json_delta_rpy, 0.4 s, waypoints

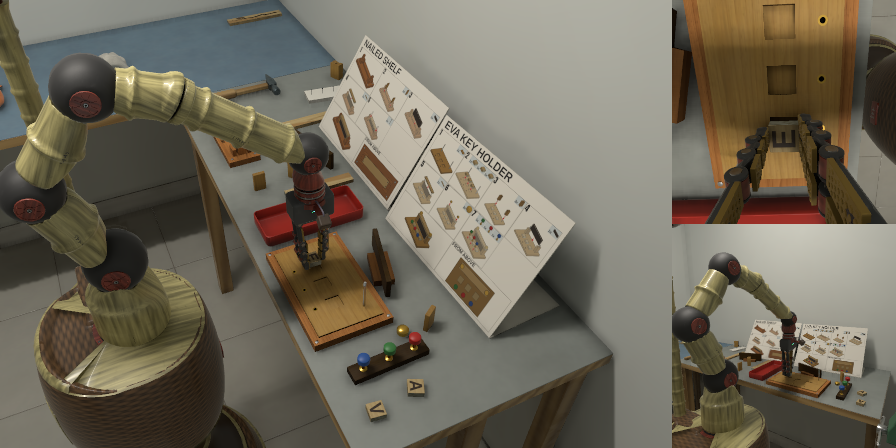R 434 -56 66, 1 0 -100, -100 -1 -1, 31. Base. Camera 70 -986 1073, 30 67 -68, 91 -42 0

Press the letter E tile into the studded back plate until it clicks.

{"arm": {"position": {"x": 1.3, "y": -0.8, "z": 0.3}, "grip": 0.00}, "base": {"forward": 0.1, "left": 0.0, "turn_left": 0.0}}
